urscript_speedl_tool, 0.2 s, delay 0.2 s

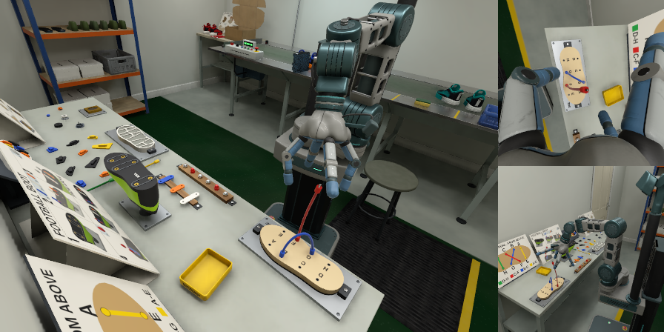R 183 355 474, -3 93 -37, -100 0 7, 106, tips 0 -61 158, 124 0 138, 0 64 158, -124 0 138. Base. Camera 609, 4 57 82, 100 -7 0

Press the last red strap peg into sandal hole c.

speedl(in_tool([0.003, 0.001, 0.043, 0.00, 0.00, 0.00]), a=5)
rq_move(141)
set_thumb([0.000, 0.037, 0.000])
set_index([0.000, 0.000, 0.000])
set_middle([0.000, -0.037, 0.000])
set_ring([0.000, 0.000, 0.000])
set_base([0.000, 0.000, 0.00])
